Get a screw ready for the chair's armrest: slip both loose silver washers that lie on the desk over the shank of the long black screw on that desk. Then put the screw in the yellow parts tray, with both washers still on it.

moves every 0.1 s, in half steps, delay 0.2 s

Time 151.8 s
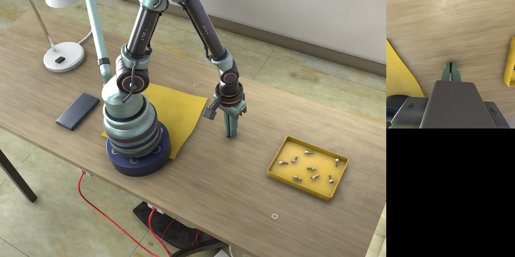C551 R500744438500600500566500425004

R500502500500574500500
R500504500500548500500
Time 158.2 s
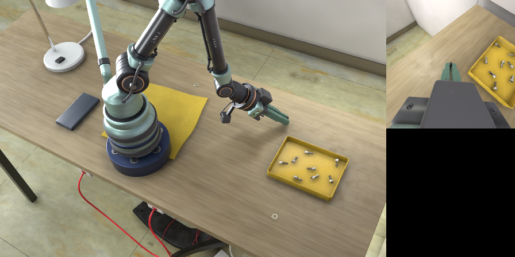C551 R538739442569572509513500401004

hold
R500502500
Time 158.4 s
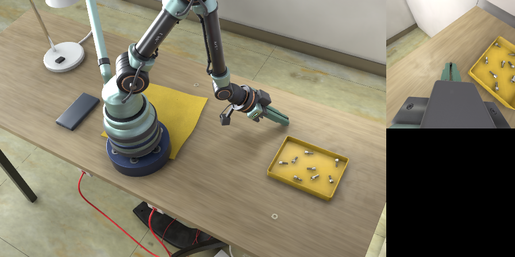C551 R538740442569571509513500401004

R500506500
R500508500
R500508500
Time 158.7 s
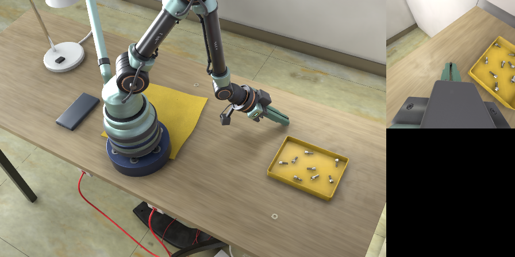C551 R538740442569571509513500401004

R499506498
R499506498
